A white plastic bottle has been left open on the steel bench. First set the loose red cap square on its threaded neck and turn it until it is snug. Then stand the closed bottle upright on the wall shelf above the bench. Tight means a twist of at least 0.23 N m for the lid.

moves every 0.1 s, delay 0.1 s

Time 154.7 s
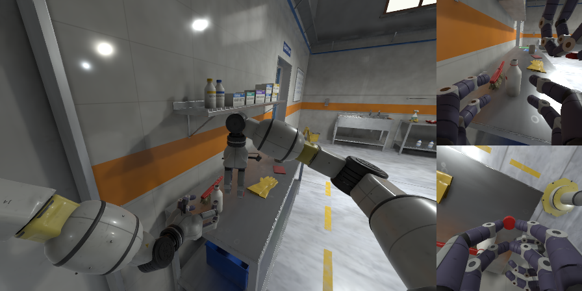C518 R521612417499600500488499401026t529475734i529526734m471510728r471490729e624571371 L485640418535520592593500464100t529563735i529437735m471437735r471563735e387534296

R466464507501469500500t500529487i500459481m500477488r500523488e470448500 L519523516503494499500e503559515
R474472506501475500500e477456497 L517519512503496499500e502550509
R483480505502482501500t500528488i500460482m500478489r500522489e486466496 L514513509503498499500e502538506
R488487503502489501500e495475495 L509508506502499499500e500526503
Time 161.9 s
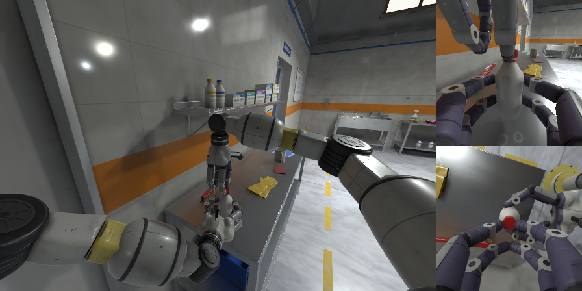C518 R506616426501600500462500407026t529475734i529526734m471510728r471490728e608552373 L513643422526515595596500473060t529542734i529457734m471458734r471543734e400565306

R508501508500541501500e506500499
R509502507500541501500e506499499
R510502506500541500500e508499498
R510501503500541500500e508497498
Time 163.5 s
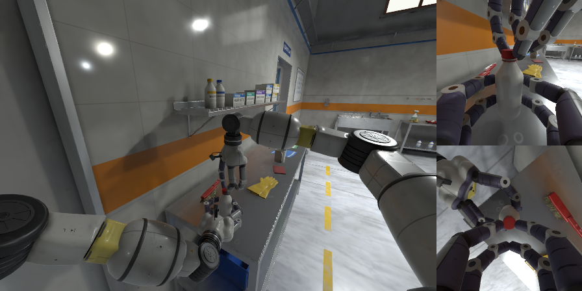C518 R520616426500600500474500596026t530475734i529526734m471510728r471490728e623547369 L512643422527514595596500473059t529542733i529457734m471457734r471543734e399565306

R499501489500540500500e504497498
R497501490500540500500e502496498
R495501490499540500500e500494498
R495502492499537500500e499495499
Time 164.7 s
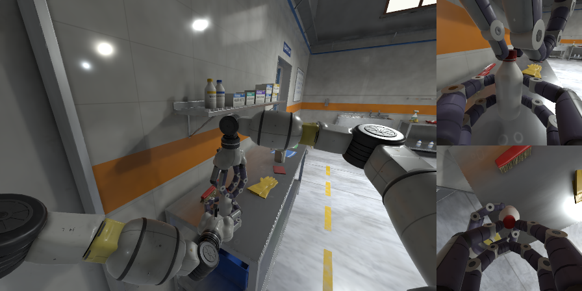C518 R517617417500600500587500550025t529476734i529526734m471510728r471490728e623542367 L513643422527515595596499472060t529541734i529456734m471457734r471542733e399564306

Ri499457479
Ri498457479
Ri498457480
Rt501522491i499467486m500481491r500519491
Rt500507497i500488496m500493497r500507497
Rt500499500i500501500m500501500r500499500
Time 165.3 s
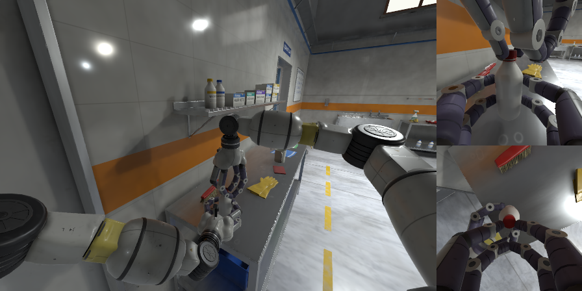C518 R516617417500600500587500549024t529476734i529526734m471510728r471490729e623542367 L512643422527515595596499473060t529541734i529456734m471457734r471542733e399564306

Rt500497500i500503500m500503500r500497500
Rt500495500i500504500m500504500r500496500
Rt501490500i500509500m500516503r500484503
Rt501490500i500510500m500518504r500482504
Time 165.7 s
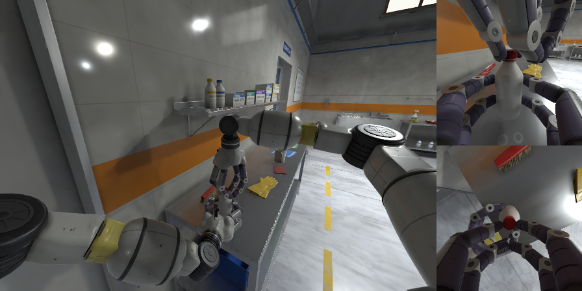C518 R516617417500600500587500549034t529471734i529530734m471514729r471486729e623542367 L513643422527515595596500473059t529541734i529456734m471457734r471542733e399564306

Rt501496500i500504500m500517504r500483504
R501499500500499500500t500500501m500510503r500490503
R502499501500493500500
R503500503500485500500m500503501r500497501
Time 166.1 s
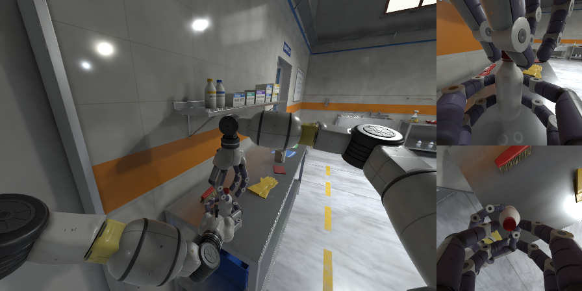C518 R516617417500600500587500549047t530464734i529536734m471532733r471468733e623542367 L513643422526514595596500473059t529541734i529456734m471457734r471542733e400565306

R504500504500479500500i500499500e502502500
R504500505500476500500e501501500
R503499504501478500500e501501500
R502500503501485500500e501501500
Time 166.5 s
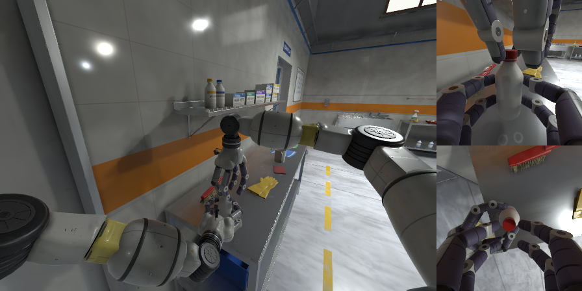C518 R518617419500600499569501573045t529465735i529535734m471534734r471466734e624543367 L513643422526514595596500473059t529541734i529456734m471457734r471542733e400565306

R501500502500492500500
hold
hold
Rt500506499i500496500m500496500r500504500
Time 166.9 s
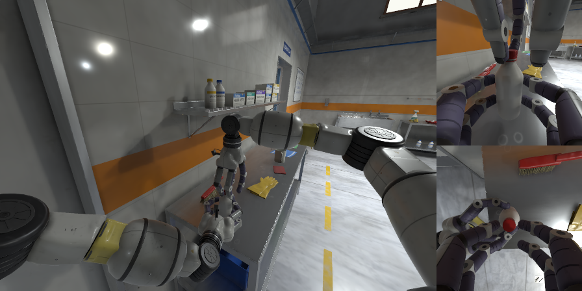C518 R519617420500600500557501582045t529465735i529535734m471534734r471466734e624543367 L513643422526514595596500473059t529541734i529456734m471457734r471542733e400565306

R501500499t500506499
Rt500505500i500496500m500496500r500505500
R501499500t500504500i500496500m500496500r500504500
Rt500504500i500496500m500496500r500504500
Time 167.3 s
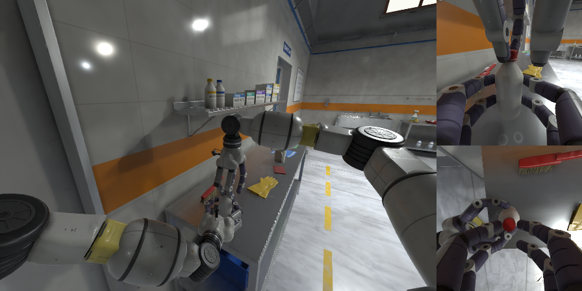C518 R519617419500600500557500582036t529470734i529531734m471531734r471469734e624543367 L513643422526514595596500473059t529541734i529456734m471457734r471542733e399565306

Rt500505500i500496500m500496500r500504500
R500500500t500499500i500501500m500496500r500504500
Ri500501500m500496500r500504500
Rm500496500r500504500
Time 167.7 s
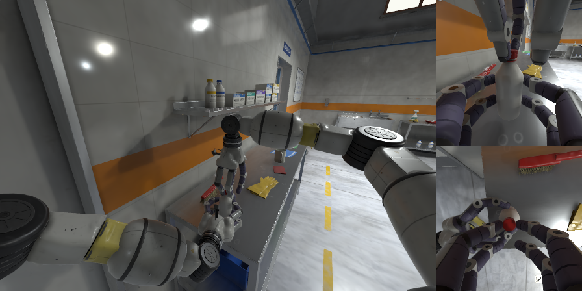C518 R519617419500600500557500582032t529472735i529529734m471526734r471475734e624543367 L513643422526515595596500473059t529541734i529456734m471457734r471542733e400564306

R500500500500501500500m500496500r500504500
R499500498500507500500m500496500r500504500
R498500497500513500500m500496500r500504500
R497500497500514500500m500496500r500504500
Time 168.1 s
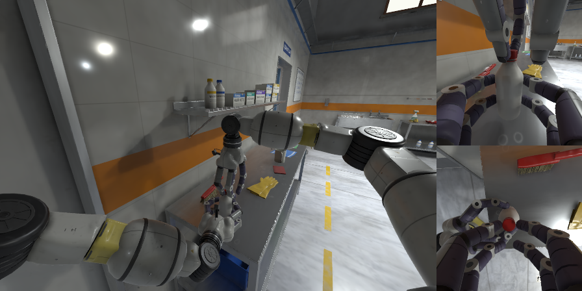C518 R519617419500600500561500579034t529471735i529530734m471522734r471479734e624543367 L513643422526514595596500473059t529541734i529456734m471457734r471542733e400565306

R497500497500514500500m500496500r500504500 Lm500525493r499479495
R498500497500513500500m500496500r500504500
R498500498500511500500m500496500r500505500
R499500499500506500500m500496500r500505500
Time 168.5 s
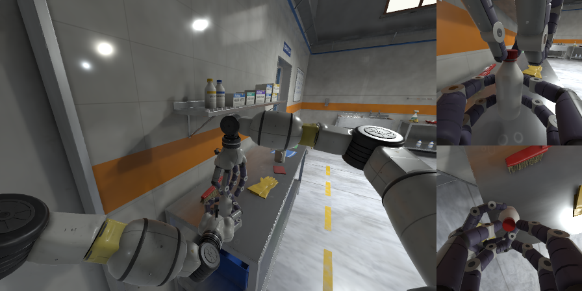C518 R518617418500600500577500564034t529471735i529530734m471517734r471483734e624543367 L513643422526514595596500473059t529541734i529456734m471457734r471543734e400565306

Rm500496500r500505500
R500500500500500500500m500495500r500505500
Rm500495500
Rt500511496i500485495m500486493r500514493
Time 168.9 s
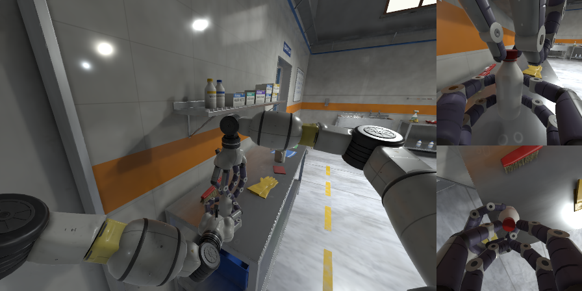C518 R517617418500600500580500560034t529471735i529530734m471512735r471489735e623543367 L513643422526514595596500473059t529542734i529456734m471457734r471543734e400565306

Rt500522492i500469488m500471484r500529484
Rt500530487i500458481m500460476r500541475
Ri500460481m500461477
Rt500529487i500460481m500461477
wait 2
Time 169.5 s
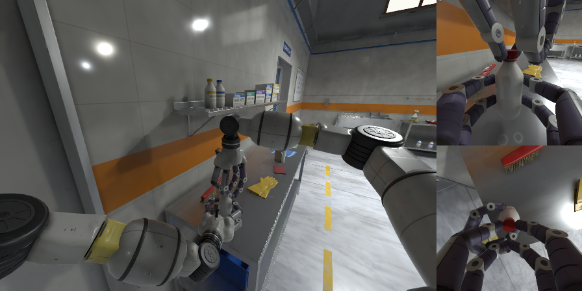C518 R517617418500600500580500560026t529474734i529526733m471510733r471491733e623543367 L513643422527514595596500473059t529542734i529457734m471458734r471543734e399564306

R499499499500506500500e499495499
R498499498500513500500
R497499498500514500500
R497499498500514500500
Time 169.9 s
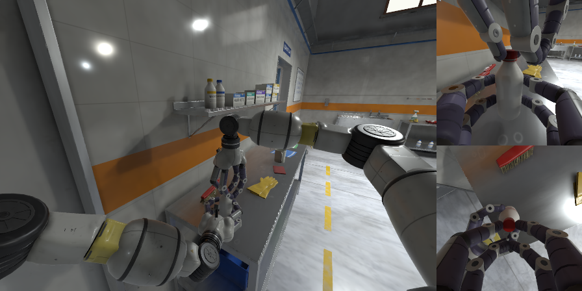C518 R517617417500600500586500550027t529474734i529526733m471510733r471491733e623542367 L513643422527514595596500473059t529542734i529457734m471457734r471543734e399565306

R497499498501513500500
R498499498501511500500
R499499499500507500500
hold
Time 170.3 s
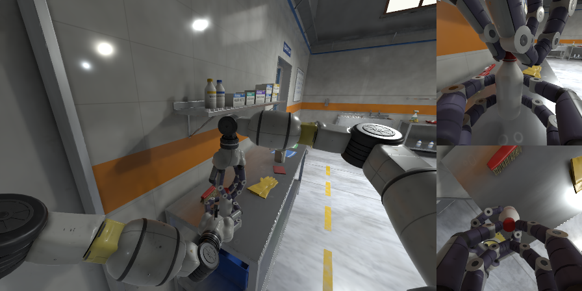C518 R515617417500600500594500535026t528474733i529526733m471510733r471491733e622541367 L513643422528514595596500472059t529541734i529457734m471457734r471543734e399564306

hold
hold
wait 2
Rt501522491i499469487m500470484r500531484
Rt501507498i500489497m500489496r500511496
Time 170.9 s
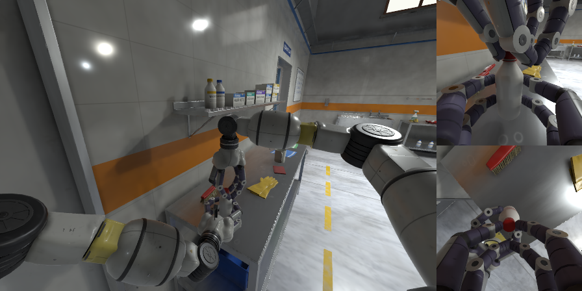C518 R515617417500600500594500535026t528474733i529526733m471510733r471491733e622541367 L513643422528514595596500472059t529541734i529457734m471457734r471543734e399564306

Rt500499500i500501500m500501500r500499500
Rt500497500i500503500m500503500r500497500
Rt500496499i500505499m500504499r500496499
Rt501488500i500512500m500521500r500478500
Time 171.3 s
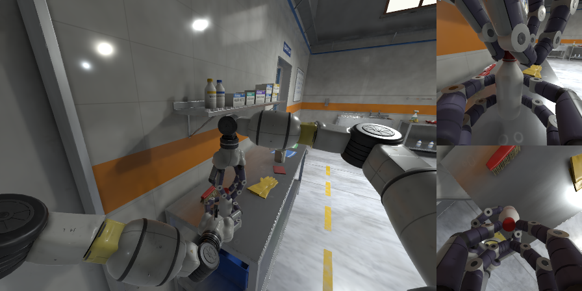C518 R515617417500600500594500534032t528471734i529529734m471512734r471488734e622541367 L513643422527514595596500473059t529542734i529457734m471458734r471543734e399565306

R500500500500501500500t501488501i500511501m500521501r500478501
Rt501495501i500505501
R500499500t501504501i500498501m500508501
R500493499t501505500
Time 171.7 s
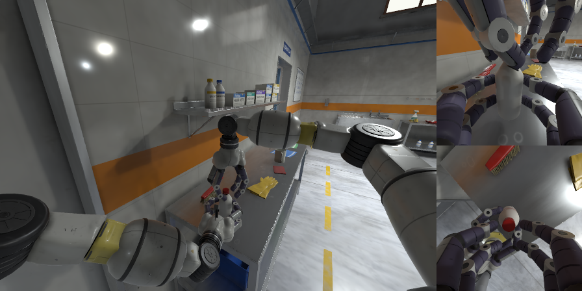C518 R515617417500600500594500533052t529461735i529538734m471533734r471467734e622541367 L513643422526514595596500473059t529542734i529457734m471458734r471543734e400565306

R501485499r500499500
R508477498e506489495
R518474496e516487491
R535484492
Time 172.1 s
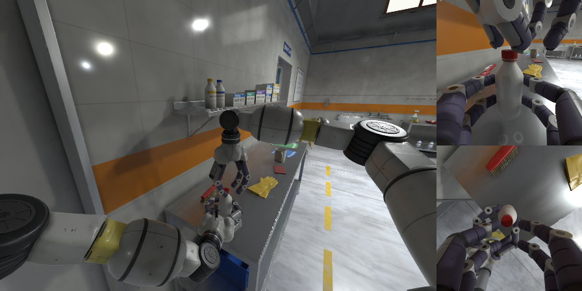C518 R518610416500600500594500533045t530465735i529535735m471535735r471466735e623539366 L513643422526514595596500473059t529542734i529457734m471458734r471543734e400565306

R549496489 L500497499
R556506489 L500490500
R556510488 L500480499
R552517488e546513480 L499468498500501500500
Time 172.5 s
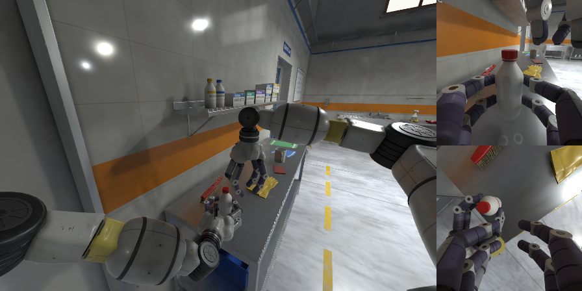C518 R538609412499600501594500533045t530465735i529535735m471535735r471466735e641540360 L512640421527514595596500473059t529542734i529457734m471458734r471543734e399563306

R549526489 L499456497
R544534491 L499446497500501500500
R541539491 L498439497500502500500
R537542492 L498435496
